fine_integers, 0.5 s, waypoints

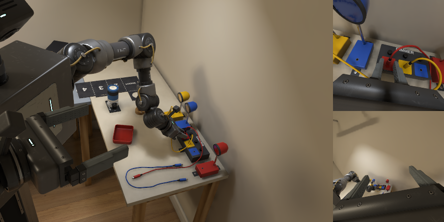R 386 -93 679, 47 88 -7, 88 -47 1, 110. L 387 623 54, 55 53 -64, 70 -72 0, 27. Base. Camera 579 -396 1022, -21 74 -63, 92 36 12
38625,-9320,67894,-16199,-9883,-15224,11000,38681,62316,5418,-24019,-9755,-11213,2657,0,0,0

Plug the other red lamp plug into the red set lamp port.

38611,-9322,67880,-16197,-9882,-15225,11000,37428,60146,9587,-25778,-11032,-9595,2657,12,1,0
